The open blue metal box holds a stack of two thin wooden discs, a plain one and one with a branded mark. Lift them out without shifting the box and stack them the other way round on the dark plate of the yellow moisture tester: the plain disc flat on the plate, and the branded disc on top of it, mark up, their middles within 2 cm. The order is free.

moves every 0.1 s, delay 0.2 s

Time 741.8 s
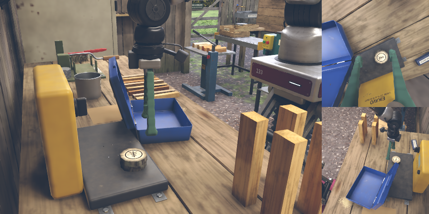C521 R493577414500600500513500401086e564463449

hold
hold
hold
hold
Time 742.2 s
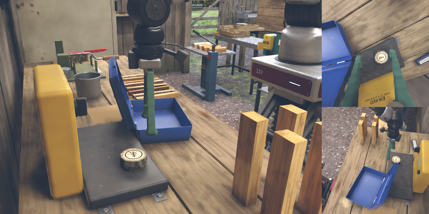C521 R493577414500600500513500401086e564463449

hold
hold
hold
hold
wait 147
done
